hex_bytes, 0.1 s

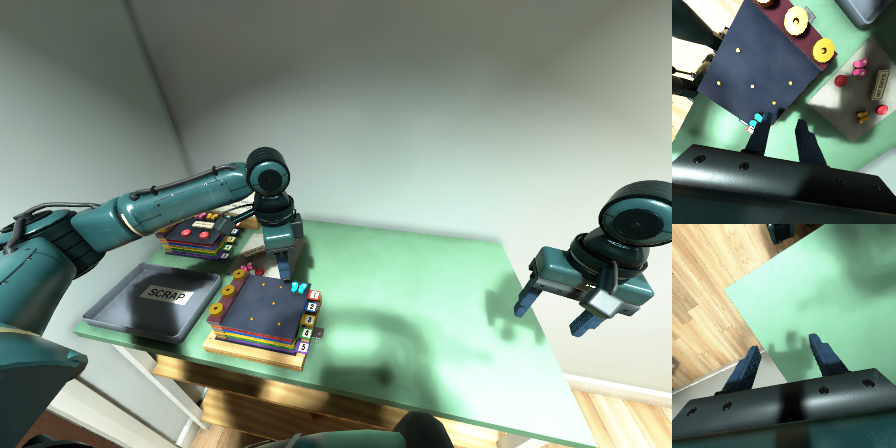R 345 372 233, 0 100 1, -90 0 44, 68. L -108 385 361, 0 100 -1, -26 1 96, 34. Base. Camera 1310, 0 61 79, 100 0 0

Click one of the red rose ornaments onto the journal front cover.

80080080080080080062083B8BD80D8097F6595B1A800800800
